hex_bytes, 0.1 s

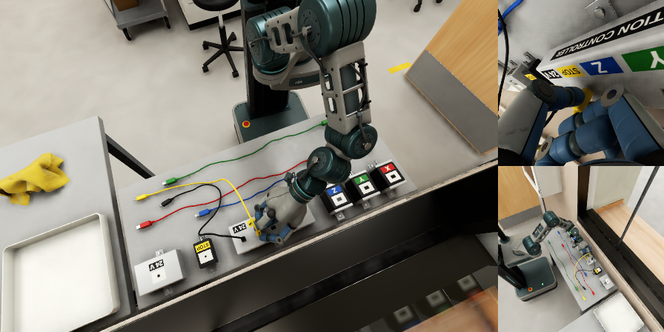R 7 652 79, -57 70 -43, 54 -7 -84, 6, tips 0 -7 155, -17 0 122, 0 18 157, 23 0 94. Base. Camera 717, -4 92 38, 100 4 0

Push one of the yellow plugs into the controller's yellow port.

809806817800800800FFF800800800800800800800800800800800800800800800
